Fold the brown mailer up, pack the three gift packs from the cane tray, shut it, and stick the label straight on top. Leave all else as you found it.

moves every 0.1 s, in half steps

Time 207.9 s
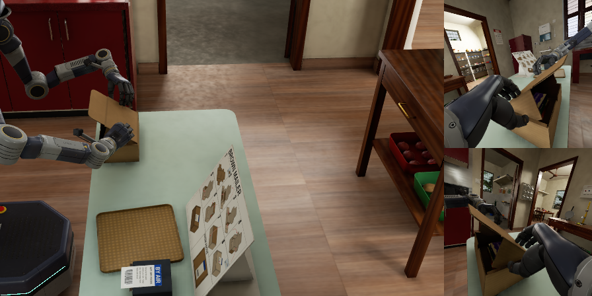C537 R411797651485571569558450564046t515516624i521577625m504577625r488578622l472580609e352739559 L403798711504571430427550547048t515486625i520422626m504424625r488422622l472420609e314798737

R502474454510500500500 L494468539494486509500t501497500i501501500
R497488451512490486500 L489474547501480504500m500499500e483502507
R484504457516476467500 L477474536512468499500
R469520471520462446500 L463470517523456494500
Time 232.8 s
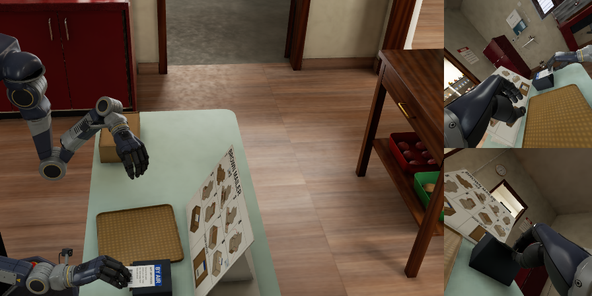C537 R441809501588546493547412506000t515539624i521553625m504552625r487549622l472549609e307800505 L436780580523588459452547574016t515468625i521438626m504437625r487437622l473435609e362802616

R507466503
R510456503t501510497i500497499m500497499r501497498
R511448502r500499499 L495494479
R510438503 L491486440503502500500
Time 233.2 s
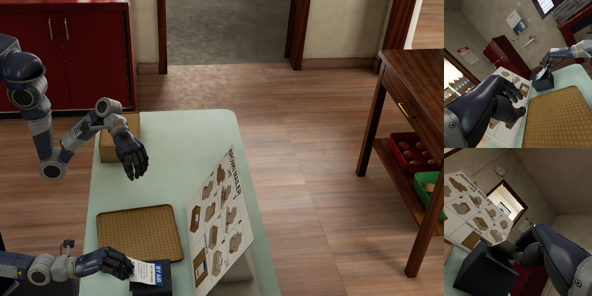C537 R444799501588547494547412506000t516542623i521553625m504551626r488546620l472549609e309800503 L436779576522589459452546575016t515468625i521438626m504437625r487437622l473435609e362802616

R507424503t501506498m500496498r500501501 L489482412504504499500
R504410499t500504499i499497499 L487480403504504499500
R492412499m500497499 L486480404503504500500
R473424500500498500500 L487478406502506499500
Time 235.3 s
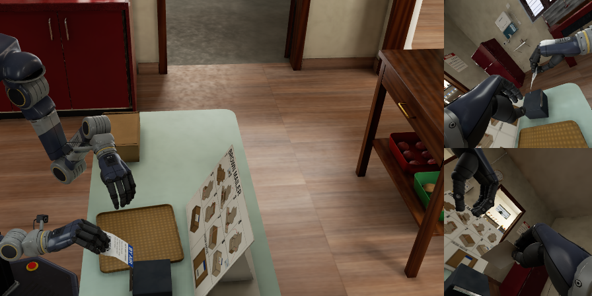C537 R429774501589546495546412506000t516541624i521553625m504551626r488547621l472549609e298797495 L432771537520591463457542580016t515468625i521437626m504437625r487437622l473435609e378797607

B497505500
L497498502 B493510500
B489515499
B486520499
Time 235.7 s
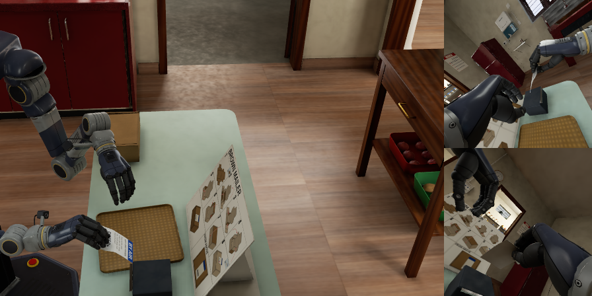C537 R428775506589546495546412506000t516541624i521553625m504551626r488547621l472549609e297797500 L431771543520591463457542580016t515468625i521437626m504437625r487437622l473435609e377798612

B483525499
B479529499
B476533499
B473537499
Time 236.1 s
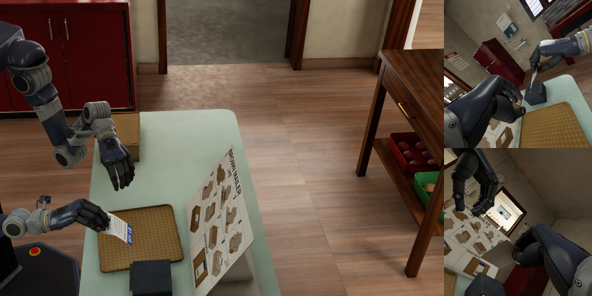C537 R425775523589546495546412506000t516541624i521553625m504551626r488547621l472549609e294797515 L428771559520591463457542580016t515468625i521437626m504437625r487437622l473435609e375798627

B471541499
B468545499
B466548498
Rt499504499m501497498 B464550498
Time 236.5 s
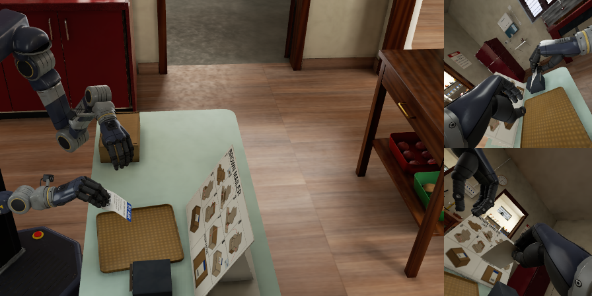C537 R421774547589546494546412506000t516541624i521553625m504551626r488547621l472549609e290797539 L424771584520591463458542580016t515468625i521437626m504437625r487437622l473435609e371798651

R498498504 B463553498
B461555498
B460556498
B459557498
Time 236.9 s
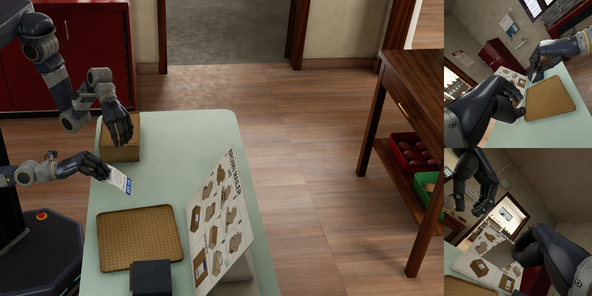C537 R416774577589546494546412506000t516541624i521553625m504551625r488547621l472549609e286797569 L420771613519591463458542581016t515468625i521437626m504437625r487437622l473435609e367798680

B459558498
B459558498
B459558498
B460557498
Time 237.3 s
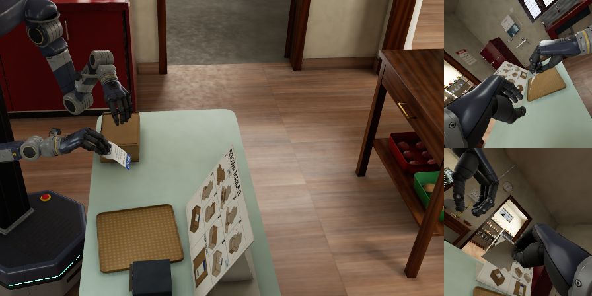C537 R412774608589546493546412505000t516541624i521553625m504551625r488547621l472549609e281797601 L416771644519591463459542581016t515468625i521437626m504437625r487437622l473435609e363798711

B461555498
B461554499
B462552499
B465550498
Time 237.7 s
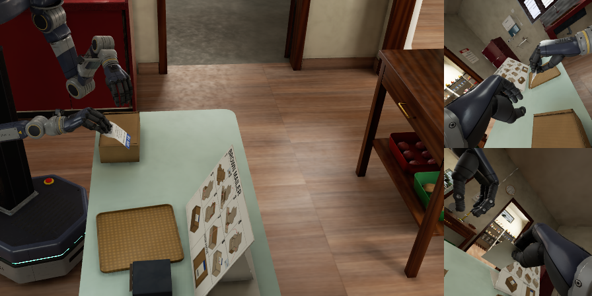C537 R408774637588546493546412505000t516541624i521553625m504551625r488547621l472549609e277797631 L412771673519591462459542581016t515468625i521437626m504437625r487437622l473435609e360798741

B467547498
B469544499
B472540499
B474536498
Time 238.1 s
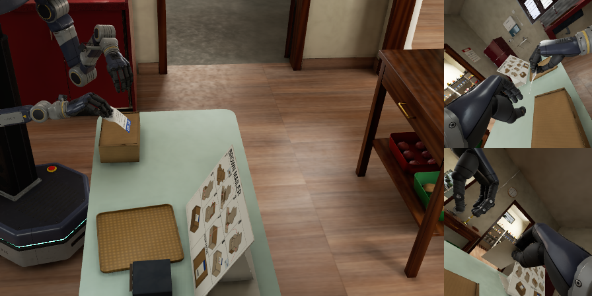C537 R405774660588546492546412505000t516541624i521553625m504551625r488547621l472549609e274797655 L409771696519591462460542581016t515468625i521437626m504437625r487437622l473435609e357797765

B477532499
B480528499
B484523499
B487518499
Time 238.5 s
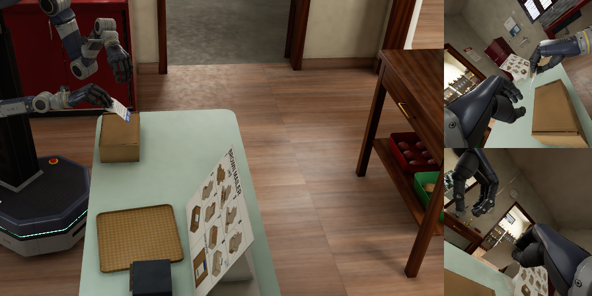C537 R403774674588546492546412505000t516541624i521553625m504551625r488547621l472549609e271797671 L407771710519591462460542581016t515468625i521437626m504437625r487437622l473435609e355797780

B490513500
B494509500
hold
hold
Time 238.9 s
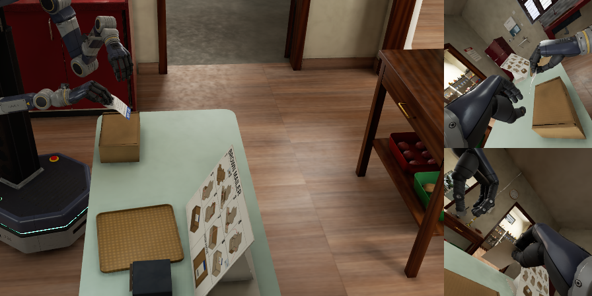C537 R402774677588546492547412505000t516541624i521553625m504551625r488547621l472549609e271797676 L407771713519591462460542581016t515468625i521437626m504437625r487437622l473435609e355797785

hold
hold
hold
hold
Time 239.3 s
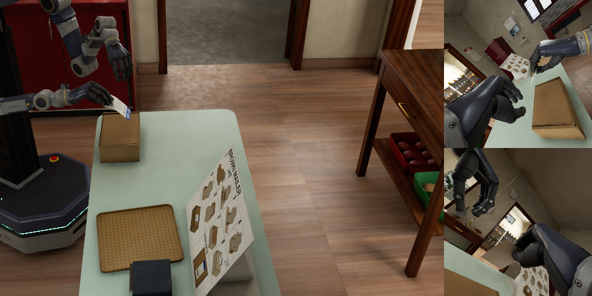C537 R402774677588546492546412505000t516541624i521553625m504551625r488547621l472549609e271797676 L406771713519591462460542581016t515468625i521437626m504437625r487437622l473435609e355798785

hold
hold
R500524500 L513524473507504503500
R503550500 L527550449515508507500
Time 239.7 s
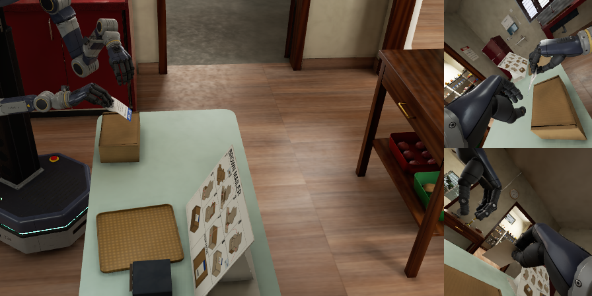C537 R402778677588546492546412505000t516541624i521553625m504551625r488547621l472549609e270797676 L409775709516592466461538584016t515468625i521437626m504437625r487437622l473435609e356797784

R503560498500498500500 L533558439517508507500
R502558499 L533558439517508507500
R494550499 L533558439517508507500
R488544501 L529554445516508506500
